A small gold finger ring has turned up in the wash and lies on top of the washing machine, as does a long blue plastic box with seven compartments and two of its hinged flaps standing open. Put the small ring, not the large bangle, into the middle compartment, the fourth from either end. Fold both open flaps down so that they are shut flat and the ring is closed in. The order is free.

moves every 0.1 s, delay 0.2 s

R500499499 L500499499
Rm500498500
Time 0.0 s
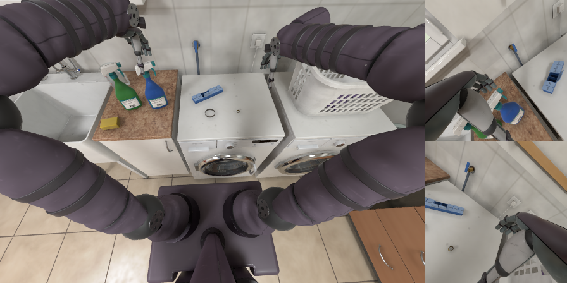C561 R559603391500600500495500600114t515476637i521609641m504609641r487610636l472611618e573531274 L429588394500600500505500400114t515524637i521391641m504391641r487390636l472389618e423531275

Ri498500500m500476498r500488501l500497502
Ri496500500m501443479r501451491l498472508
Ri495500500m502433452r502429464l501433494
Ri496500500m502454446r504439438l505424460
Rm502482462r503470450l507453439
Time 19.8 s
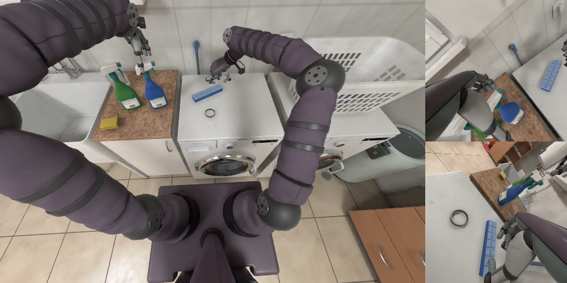C561 R508633417506596527401509490027t515511622i515572622m507535580r491532570l477532563e565559324 L429588394500600500505500400114t515524637i521391641m504391641r487390636l472389618e424531274

hold
hold
hold
hold
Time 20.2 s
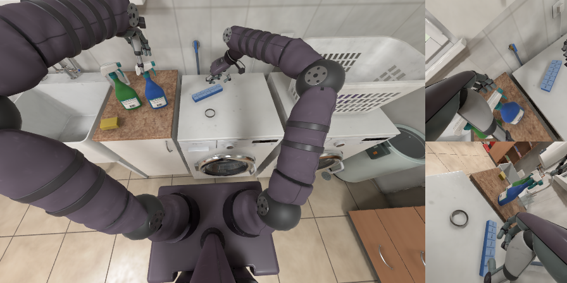C561 R508633416506596527401509490027t515511622i515572622m507535580r491532570l477532563e565559324 L429588393500600500505500400114t515524637i521391641m504391641r487390636l472389618e424531274

hold
hold
hold
hold
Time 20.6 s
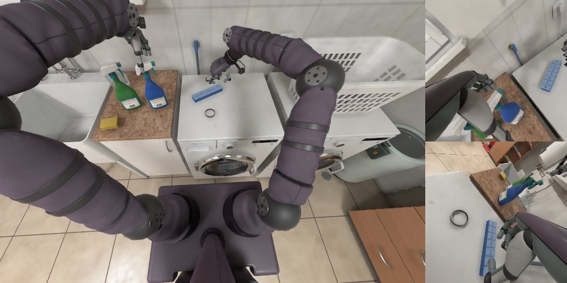C561 R508633416506596527401509490027t515511622i515572622m507535580r491532570l477532563e564559324 L429588393500600500505500400114t515524637i521391641m504391641r487390636l472389618e424531274

done
